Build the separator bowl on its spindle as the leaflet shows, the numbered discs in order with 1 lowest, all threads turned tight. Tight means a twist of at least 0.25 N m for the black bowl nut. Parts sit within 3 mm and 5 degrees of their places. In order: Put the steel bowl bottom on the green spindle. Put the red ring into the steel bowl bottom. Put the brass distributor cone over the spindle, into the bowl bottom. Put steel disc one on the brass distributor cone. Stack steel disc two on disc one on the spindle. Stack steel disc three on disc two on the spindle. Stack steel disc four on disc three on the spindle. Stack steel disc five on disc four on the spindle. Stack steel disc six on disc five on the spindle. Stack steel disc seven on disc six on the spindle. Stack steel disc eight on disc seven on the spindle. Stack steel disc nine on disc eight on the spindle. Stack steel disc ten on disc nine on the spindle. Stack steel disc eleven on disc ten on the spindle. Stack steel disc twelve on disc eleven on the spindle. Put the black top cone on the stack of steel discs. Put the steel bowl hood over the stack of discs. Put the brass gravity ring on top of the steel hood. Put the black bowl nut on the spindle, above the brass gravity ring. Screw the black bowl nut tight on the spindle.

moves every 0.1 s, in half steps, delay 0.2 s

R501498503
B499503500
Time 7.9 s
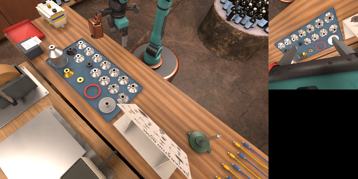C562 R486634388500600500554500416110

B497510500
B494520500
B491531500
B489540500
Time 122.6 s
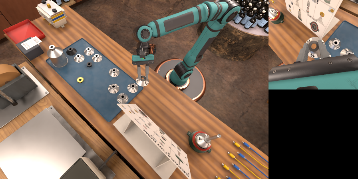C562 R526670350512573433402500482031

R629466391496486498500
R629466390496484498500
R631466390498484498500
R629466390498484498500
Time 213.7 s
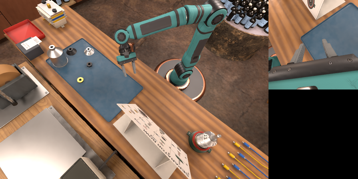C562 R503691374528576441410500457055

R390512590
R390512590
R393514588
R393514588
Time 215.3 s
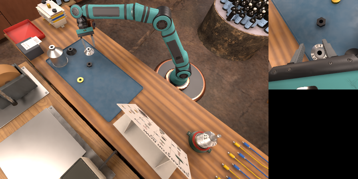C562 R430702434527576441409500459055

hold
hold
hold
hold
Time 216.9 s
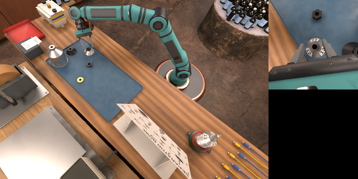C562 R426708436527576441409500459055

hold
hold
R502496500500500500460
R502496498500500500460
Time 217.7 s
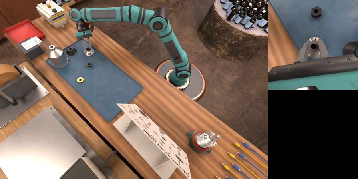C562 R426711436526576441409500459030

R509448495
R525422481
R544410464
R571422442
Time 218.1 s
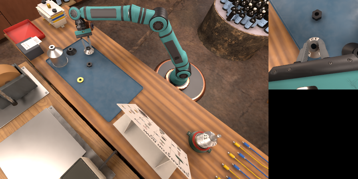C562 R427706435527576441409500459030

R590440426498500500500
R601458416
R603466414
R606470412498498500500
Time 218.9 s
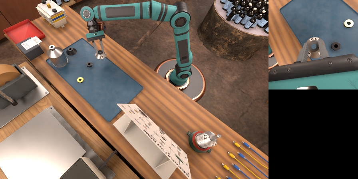C562 R456689411527576440409500459030

R607470411
R605470413
R605470411498498500500
R605470414
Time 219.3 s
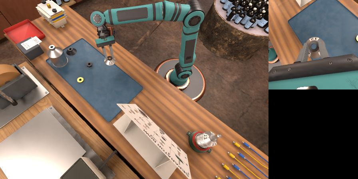C562 R473685395528575440409500459030

R606472412
R606472412
R606470412498498500500
R605470414
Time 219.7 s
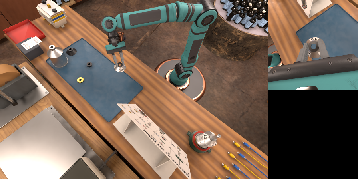C562 R491681380528575440409500458030

R604470412
R604470412
R605470413498500500500
R605470413
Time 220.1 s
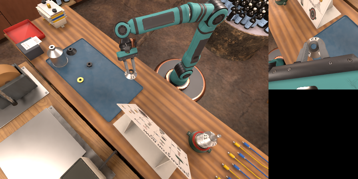C562 R509676365529574439410500457030

R605470413496498499500
R606472413
R605472413
R605470413
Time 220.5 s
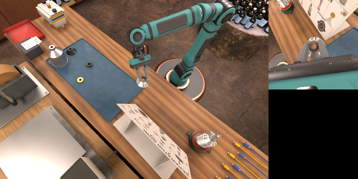C562 R526672350529574439410500457030

R603470413498500498500
R603470413
R603470413
R606470412496498499500
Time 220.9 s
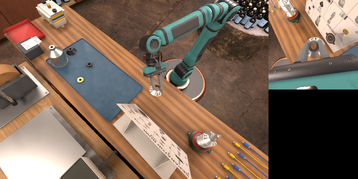C562 R544667335529573439410500457030

R606470412
R604470412
R604470414
R604470414
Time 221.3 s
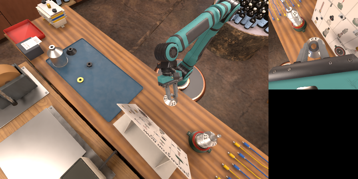C562 R562663320530573438410500456030

R604470412496498497500
R604470412
R603472412
R603474413
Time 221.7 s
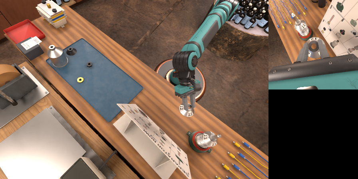C562 R580658305530572438410500456030

R604476411
R604482411
R604490413
R589504424
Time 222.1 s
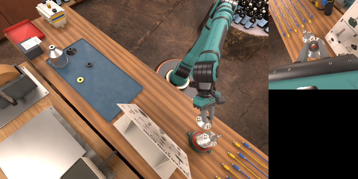C562 R597655290531572437410500456030

R571520441
R544534464
R522538482
R507526495
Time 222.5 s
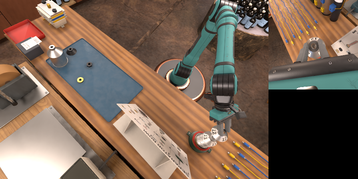C562 R612656277531571437410500456030

hold
hold
hold
hold
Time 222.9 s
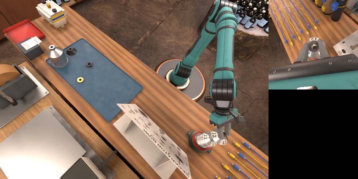C562 R613661276531571437411500455030

hold
hold
R499498506
hold
R499496506
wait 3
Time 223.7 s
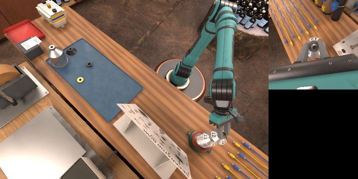C562 R613661276531571437410500455030

R502506502
R502516502
R499522504
R499522506
R498522508
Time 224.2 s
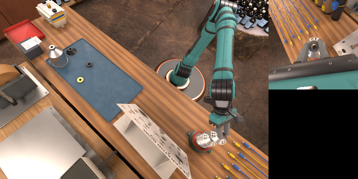C562 R613662276531571437410500455030

R501520506
R499512504
R499504506
hold
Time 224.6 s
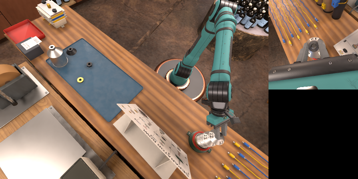C562 R613667276532571437411500455030

hold
R501514504507500504500
R502530502513500507500
R502546500513500507500
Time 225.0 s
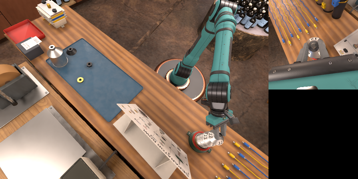C562 R613668276531571437410500455030

R502548500509500506500
R502540500506500503500
R502528502
R502514502
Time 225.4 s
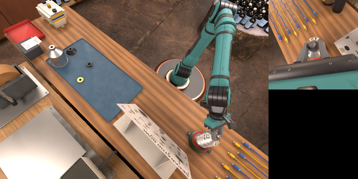C562 R613675276529576442410500455030

hold
hold
hold
R502498502500500500524
hold
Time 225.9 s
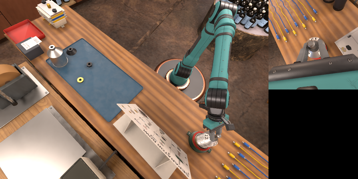C562 R613678276528577442410500456030

hold
R499498504
R493496515
R483492538
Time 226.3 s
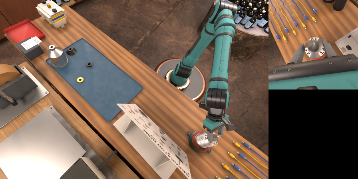C562 R613678276529577442410500456054

R464488564
R441488589500502500500
R419492597500506500500
R403502596500508500500
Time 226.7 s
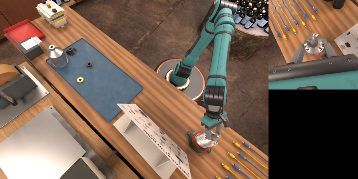C562 R611678281529577442410500455054

R391506588500510500500
R385510584500512500500
R382510581500514502500
R382512581502514502500
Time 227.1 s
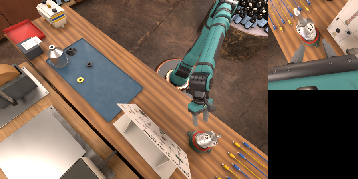C562 R595678296527576441409500459054

R382512581502514502500
R382512581502514500500
R382512581500512500500
R383512580500512500500
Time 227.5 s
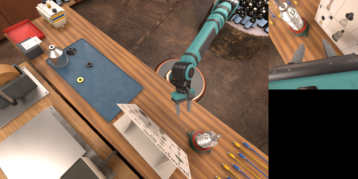C562 R575680310522576439406500466054

R382512581500514502500
R382512581502514502500
R381512581502514502500
R381512580502514500500
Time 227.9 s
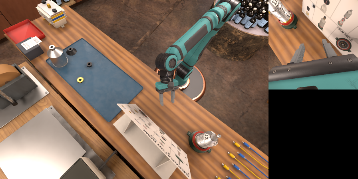C562 R555682323518576438404500472054

R381512580500514500500
R380512580500514502500
R381512580500512502500
R380512579502512502500
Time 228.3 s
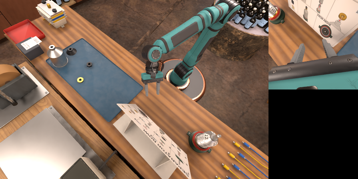C562 R535684337513576437402501480054

R380512579502512500500
R381512581500514500500
R382512581500514500500
R381512581500514502500
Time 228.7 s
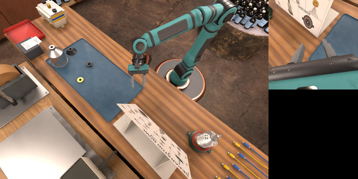C562 R515687350509576436401500487054

R382512580500514502500
R381512578500514502500
R382512579500514500500
R381512580502512500500
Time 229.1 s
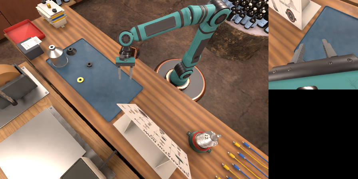C562 R495689364504576435400500494054

R382514580502512499500
R383512580501512502500
R384512580501514502500
R384510578501514502500
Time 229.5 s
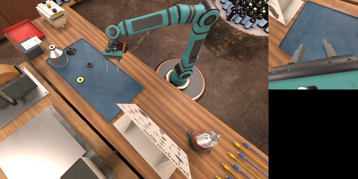C562 R475691378500576436400501501054

R385512579500514500500
R383512578500514500500
R384512578501514502500
R385510578501512502500
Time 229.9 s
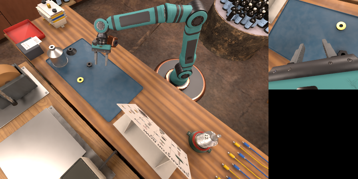C562 R454694391495576436400501509054

R386510579501512502500
R385510580500512500500
R384512578500514500500
R386512577498514501500
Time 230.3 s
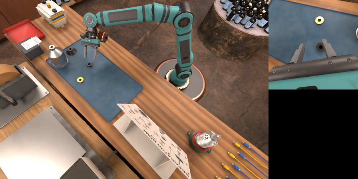C562 R434696405490577436401500516054

R387510577499514503500
R386510580501512502500
R390514577501512502500
R394522573500512500500
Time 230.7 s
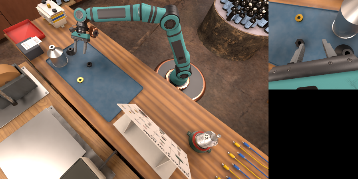C562 R414698418485576437403501524054

R416528558498510501500
R444534539
R472528520499504503500
R492516505
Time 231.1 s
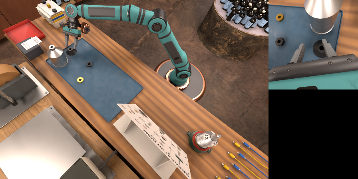C562 R396702431481577438405501530054

hold
R502500499
hold
hold
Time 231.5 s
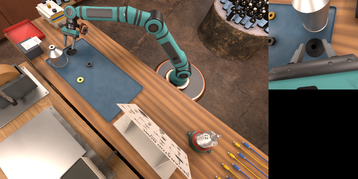C562 R392706433480576438405500532054

hold
hold
R503496498
R505496497
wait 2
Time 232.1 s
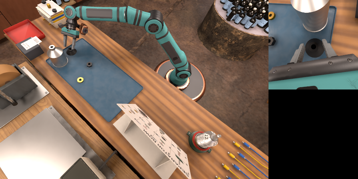C562 R392707433480576438405500532054

hold
R503504498
R503512498
R505518497
R503518498
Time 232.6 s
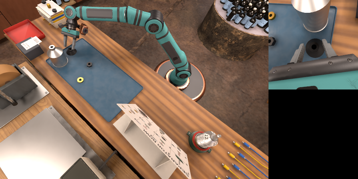C562 R392707433480576439405500532054

hold
R504504499502500499500
hold
R504498499500500500460
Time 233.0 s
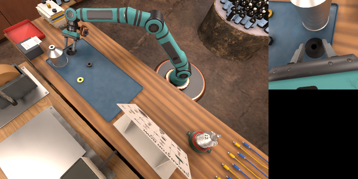C562 R392710433479576438405500532054

R502496499500500500460
R502496499500500500460
R502496499500500500490
R503496501500500500490
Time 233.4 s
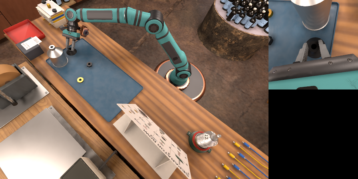C562 R392711433480576439405500532031

R503496501500500500490
R503496501500500500490
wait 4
R503472498
R508446494
R527420482501498502500
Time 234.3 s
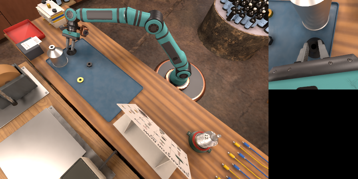C562 R392710433480576439405501532029

R552410465499494503500
R585420440498490501500
R613440420498488501500
R631458408499486498500
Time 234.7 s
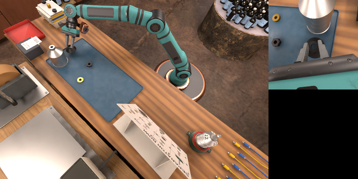C562 R395700430480577439405500531029

R638466403500484500500
R640468403500484500500
R639468401498484501500
R642466402497484499500
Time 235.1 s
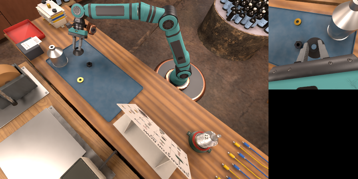C562 R416692416485576437403500523029

R641466402497484499500
R641468402499484498500
R640468402500484500500
R641468402498484501500
